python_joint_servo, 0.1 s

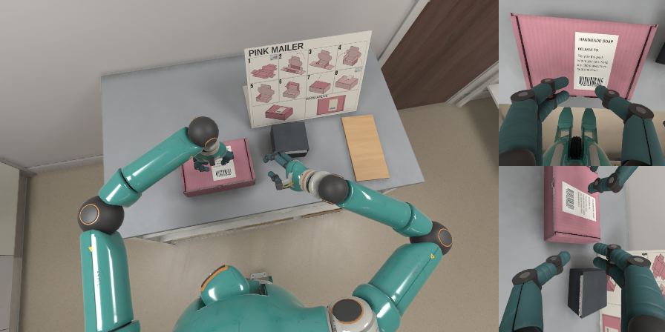R joints 41 71 -23 133 -113 62 -128, 452 -169 1024, 56 48 -68, 76 2 64, 33, tips 0 -26 146, 12 24 147, -12 24 146. L joints 97 29 -66 75 -90 97 -23, 500 1 1009, 0 -1 -100, 2 -100 1, 37, tips 0 28 145, 12 -27 147, -12 -26 147. Torso joints 481. Base. Camera 203 -45 1852, 30 -7 -95, -18 -98 1
right.servo_j([0.712, 1.232, -0.398, 2.315, -1.971, 1.081, -2.226])
right.gripper.move(0.033)
right.move_thumb(0.000, -0.026, 0.146)
right.move_index(0.012, 0.024, 0.147)
right.move_middle(-0.012, 0.024, 0.146)
left.servo_j([1.687, 0.508, -1.150, 1.312, -1.575, 1.691, -0.404])
left.gripper.move(0.037)
left.move_thumb(0.000, 0.028, 0.145)
left.move_index(0.012, -0.027, 0.147)
left.move_middle(-0.012, -0.026, 0.147)
torso.move(0.481)
base.move(0.000, 0.000, 0.000)

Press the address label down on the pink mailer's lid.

right.servo_j([0.711, 1.232, -0.398, 2.315, -1.970, 1.080, -2.226])
right.move_thumb(0.000, -0.025, 0.146)
left.servo_j([1.712, 0.553, -1.131, 1.277, -1.550, 1.727, -0.470])
left.gripper.move(0.038)
left.move_thumb(0.000, 0.027, 0.146)
left.move_index(0.012, -0.026, 0.147)
left.move_middle(-0.012, -0.027, 0.147)
